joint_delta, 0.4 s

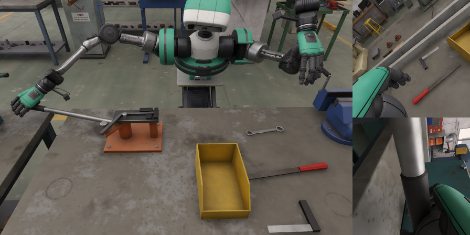R joints -14 117 -31 58 -113 2 -148, 430 -873 54, -3 -71 -70, 97 -20 15, 23, tips 15 26 124, 21 65 125, 4 64 125, -12 65 122, -28 67 109. L joints 104 39 -34 86 57 -115 26, 564 267 327, 1 0 -100, -100 -1 -1, 96, tips 15 12 123, 21 -106 124, 4 -106 125, -13 -107 122, -28 -104 102. Torso joints 162. Camera 1270 -164 707, -77 1 -64, 1 100 0

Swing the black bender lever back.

R402546524477557504528485t501528492i500500500m500500500r500500500l500500500
